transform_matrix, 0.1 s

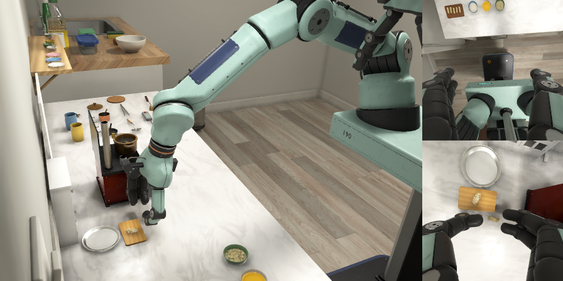R 797 -190 34, 25 -14 -96, 6 -99 16, 34, tips 0 -29 158, 15 27 160, -15 27 160. L 362 70 415, 0 0 -100, 0 -100 0, 152, tips 0 92 177, 15 -91 178, -15 -91 178. Camera 966 553 613, -38 -81 -45, -91 41 4
right matrix: 0.966 0.060 0.251 0.797 0.097 -0.986 -0.137 -0.190 0.240 0.156 -0.958 0.034; gripper: 0.034; thumb: 0.000 -0.029 0.158; index: 0.015 0.027 0.160; middle: -0.015 0.027 0.160
left matrix: 1.000 0.000 0.000 0.362 0.000 -1.000 0.000 0.070 0.000 0.000 -1.000 0.415; gripper: 0.152; thumb: 0.000 0.092 0.177; index: 0.015 -0.091 0.178; middle: -0.015 -0.091 0.178

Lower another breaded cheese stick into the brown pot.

right matrix: 0.966 0.033 0.256 0.797 0.071 -0.987 -0.141 -0.197 0.248 0.155 -0.956 0.022
left matrix: 1.000 0.000 0.000 0.362 0.000 -1.000 0.000 0.070 0.000 0.000 -1.000 0.416
